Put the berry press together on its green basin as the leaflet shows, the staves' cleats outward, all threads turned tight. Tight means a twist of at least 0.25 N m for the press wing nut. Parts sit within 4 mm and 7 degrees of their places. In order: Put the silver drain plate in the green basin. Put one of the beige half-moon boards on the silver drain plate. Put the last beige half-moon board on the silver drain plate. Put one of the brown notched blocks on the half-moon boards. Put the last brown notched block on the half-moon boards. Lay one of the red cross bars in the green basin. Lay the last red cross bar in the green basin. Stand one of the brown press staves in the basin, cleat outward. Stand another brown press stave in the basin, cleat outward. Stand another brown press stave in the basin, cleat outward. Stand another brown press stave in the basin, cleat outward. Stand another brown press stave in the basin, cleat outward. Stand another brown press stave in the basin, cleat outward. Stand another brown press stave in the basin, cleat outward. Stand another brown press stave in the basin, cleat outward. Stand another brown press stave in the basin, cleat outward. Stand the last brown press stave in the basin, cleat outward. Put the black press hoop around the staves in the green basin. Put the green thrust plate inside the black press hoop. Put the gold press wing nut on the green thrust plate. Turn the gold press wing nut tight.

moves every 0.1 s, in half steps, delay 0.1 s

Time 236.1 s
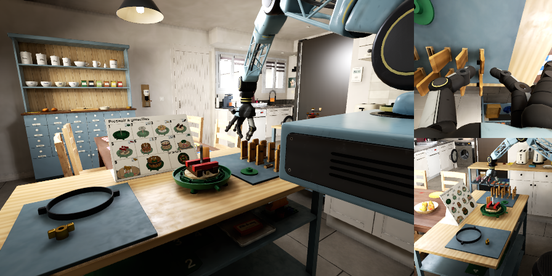C512 R554556533498600504448495585031t500472676i530625657m500526678r470622660e565423435

R498536499t500505500m500494500
R501528498t500505500m500494500
R500520500t500505500m500494500
Rt500505500m500494500
R500504500t500505500m500494500
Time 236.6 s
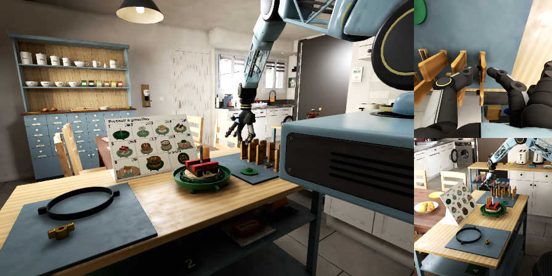C512 R554565533498600504448496585015t500479676i530625657m500518678r470621660e565427437

Rt500505500m500494500
Rt500505500m500494500
Rt500506497i500499501m500490495r500503497
R501500498t500517492i500495505m500472485r500500499
Rt500527485i500493506m500458473r500497503
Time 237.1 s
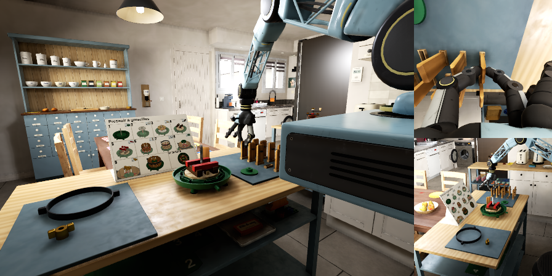C512 R554565533498600504448495585006t500484676i530625657m500513679r470621661e565428437

R500496500t500529483i500492506m500456470r500494505
R500488500t500530484i500491507m500455470r500494505
R498478499t500529484i500494504r500493505
R496472495i500497502
R491470491500502500500i500499500r500496503
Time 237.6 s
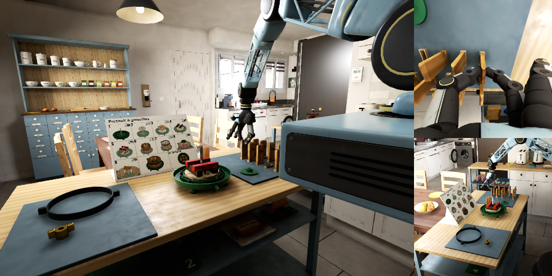C512 R554563533498600504448495585003t500486675i530609669m500512678r470612667e565426437

R485468485500510500500r500495503
R475460480500524500500
R459438467500542500500i500504497r500499501
R443420454500558500500r500497501
R433406447500570500500
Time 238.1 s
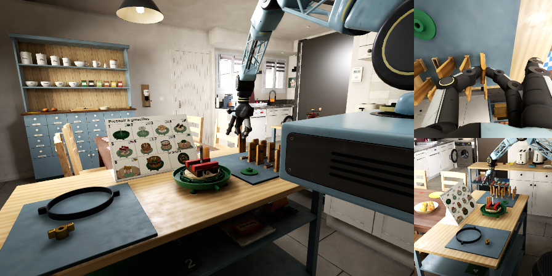C512 R549553528498600504463495593003t500486675i530602674m500512678r470606671e560418430

R426404438500576500500
R418416432498578499500r500495502
R412428426498576499500r500494503
R405448423498576499500e418468420
R402464421498576499500r500495502e415476421
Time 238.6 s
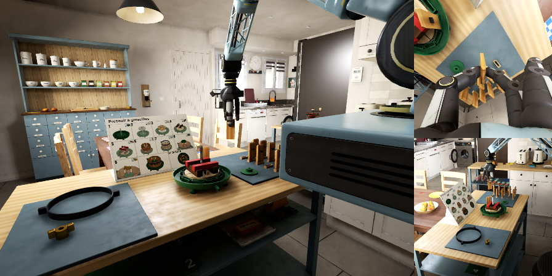C512 R529531513501600505527495596003t500486675i530602674m500512678r470600674e543402411

R397480416498576499500
R397492416498574499500
R398500414498574499500
R397500416501576498500
R398502414501576498500
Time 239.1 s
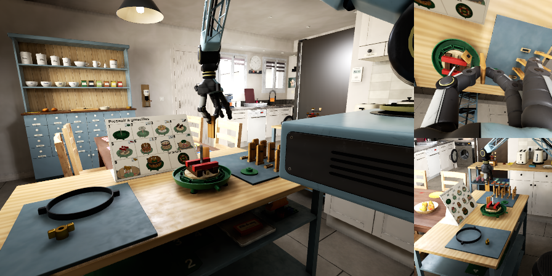C512 R504526492504600503581495558003t500486675i530602674m500512678r470595676e523398391

R398506414498576499500
R402516421498574499500
R422550438500576500500
R446588456500576500500
R473600479500566500500
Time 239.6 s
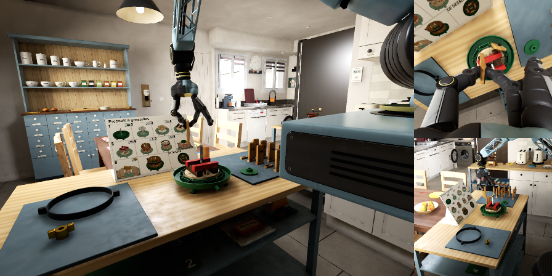C512 R479531471506600500600494495003t500486675i530602674m500512678r470595676e505403375

R492588494500552500500
R500560500500532500500
R504538502500516500500
R502524501
R501520498
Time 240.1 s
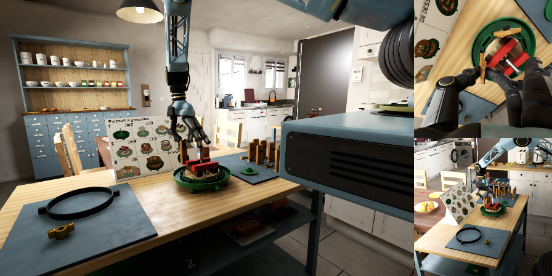C512 R476550468506600498590494456003t500486675i530602674m500512678r470595676e495416377

R501518498
R500516500
R500510500
R500504500
hold
